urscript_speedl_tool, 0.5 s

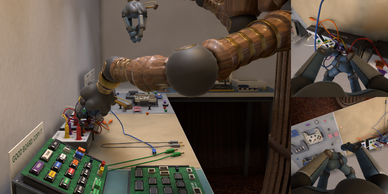R -44 16 1673, 7 99 -13, -87 0 -49, 0, tips 0 20 149, 20 0 179, 0 -24 107, -20 0 179. L -216 295 1233, -42 68 60, 47 73 -49, 0, tips 0 -20 150, 14 -3 176, 0 24 108, -13 -3 176. Base. Camera 383, 0 18 98, 100 0 0

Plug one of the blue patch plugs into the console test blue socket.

speedl(in_tool([0.000, 0.000, -0.001, 0.00, 0.00, 0.00]), a=5) # right
rq_move(255) # right
set_thumb([0.000, 0.001, 0.003]) # right
set_index([0.000, 0.000, 0.000]) # right
set_middle([0.000, 0.000, 0.000]) # right
set_ring([0.000, 0.000, 0.000]) # right
speedl(in_tool([-0.001, 0.003, 0.003, 0.00, 0.00, 0.00]), a=5) # left
rq_move(255) # left
set_thumb([0.000, 0.000, 0.000]) # left
set_index([0.000, 0.000, 0.000]) # left
set_middle([0.000, 0.000, 0.000]) # left
set_ring([0.000, 0.000, 0.000]) # left
set_base([0.000, 0.000, 0.000])
